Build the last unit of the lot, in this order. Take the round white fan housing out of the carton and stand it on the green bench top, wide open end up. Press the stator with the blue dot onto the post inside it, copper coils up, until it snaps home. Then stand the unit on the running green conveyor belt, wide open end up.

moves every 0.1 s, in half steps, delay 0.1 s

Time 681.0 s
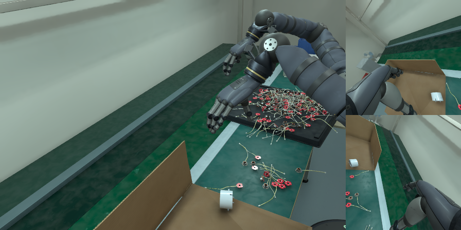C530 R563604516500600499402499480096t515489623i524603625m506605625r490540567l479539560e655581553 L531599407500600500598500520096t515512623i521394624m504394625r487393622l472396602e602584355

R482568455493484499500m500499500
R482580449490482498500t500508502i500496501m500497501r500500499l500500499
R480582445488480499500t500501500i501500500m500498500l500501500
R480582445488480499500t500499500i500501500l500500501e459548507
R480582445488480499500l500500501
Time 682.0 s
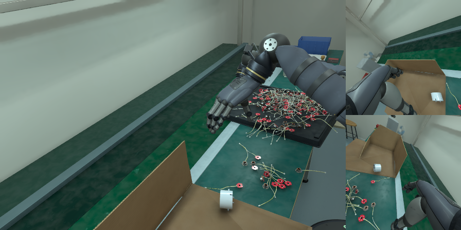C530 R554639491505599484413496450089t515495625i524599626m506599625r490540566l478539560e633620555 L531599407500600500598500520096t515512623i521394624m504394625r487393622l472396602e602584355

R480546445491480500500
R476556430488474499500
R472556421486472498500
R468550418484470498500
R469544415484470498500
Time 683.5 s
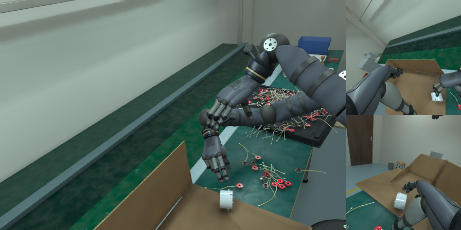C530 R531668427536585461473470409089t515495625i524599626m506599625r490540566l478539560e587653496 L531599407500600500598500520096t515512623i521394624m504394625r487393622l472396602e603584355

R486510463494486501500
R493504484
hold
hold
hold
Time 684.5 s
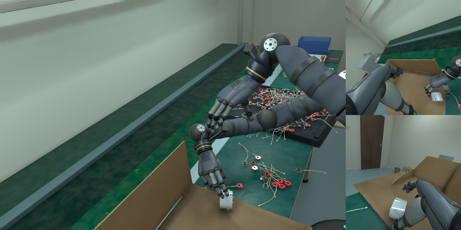C530 R529675418539583460479466408089t515495625i524599626m506599625r490540566l478539560e585652486 L531599407500600500598500520096t515512623i521394624m504394625r487393622l472396602e602584355

R495546485
R497538488
R499522492
hold
hold
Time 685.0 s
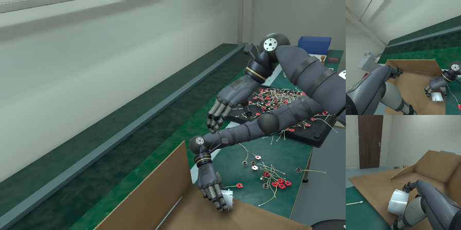C530 R528684415539583460479466408090t516494624i524599626m506599625r490540566l478539560e585652482 L531599407500600500598500520096t515512623i521394624m504394625r487393622l472396602e602584355

Rt499500500i500496500m500496500
Ri500488500m500488500
Rm500488500
Ri500489500m500488500
Ri500490500m500490500
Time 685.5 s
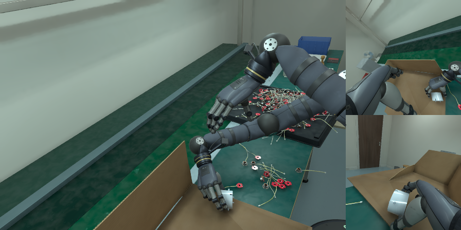C530 R528684415539583461479467408079t516493624i524588626m506587625r490540566l478539560e585652482 L531599407500600500598500520096t515512623i521394624m504394625r487393622l472396602e602584355

Rt499505501i500501500m500501500r500500499l500500499
Rt499510502i500502500m500502500r500500497l501500497
Rt499514502i500501500m500501499
Rr500500497
Rr500500497l501500497
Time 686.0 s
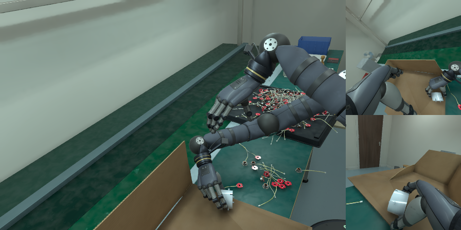C530 R528684415539583461479467408072t517497625i524584626m506584625r490540564l479539557e585652482 L531599407500600500598500520096t515512623i521394624m504394625r487393622l472396602e602584355

Rr500500497
Rr500500497
Rr500500497l500500498
Rl500500498
Rr500501497l500501498
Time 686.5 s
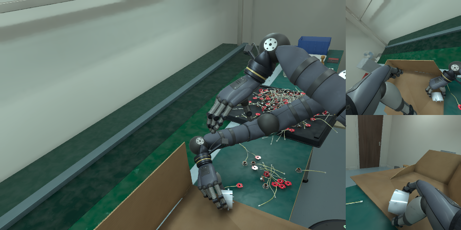C530 R528684415539583461479467408065t517503626i524583626m506583624r490540559l479539554e585653482 L531599407500600500598500520096t515512623i521394624m504394625r487393622l472396602e603584355

Rl500501498
hold
Rr500501499l500501499
hold
Rr499501499l500501499
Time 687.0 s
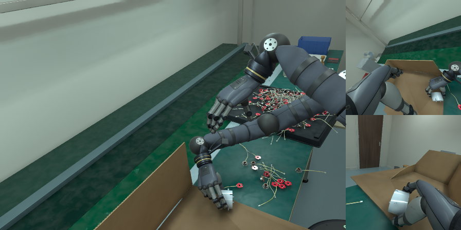C530 R528684415539583461479466408065t517504626i524583626m506583624r490541557l479540552e585653482 L531599407500600500598500520096t515512623i521394624m504394625r487393622l472396602e603584355

Rr499501499
Rr500502499
hold
Rr500501500
hold
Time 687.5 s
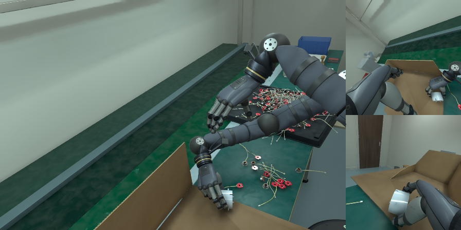C530 R528684415539583460479466408064t517504626i524583626m506583624r490543556l478541551e585653482 L531599407500600500598500520096t515512623i521394624m504394625r487393622l472396602e602584355

hold
hold
hold
hold
hold
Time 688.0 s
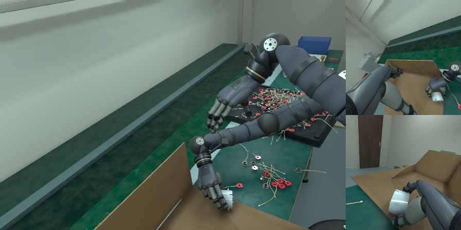C530 R528684415539583460479466408064t516504626i524583626m506583624r490543556l478541551e585653482 L531599407500600500598500520096t515512623i521394624m504394625r487393622l472396602e602584355

hold
hold
hold
hold
hold
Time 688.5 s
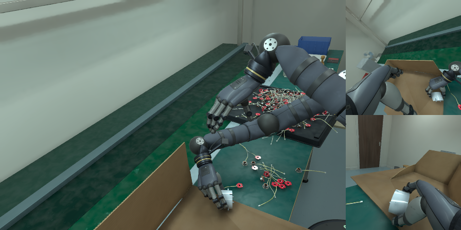C530 R528684415539583460479466408064t516504626i524583626m506583624r490543556l478541551e585653482 L531599407500600500598500520096t515512623i521394624m504394625r487393622l472396602e602584355

hold
hold
hold
hold
hold
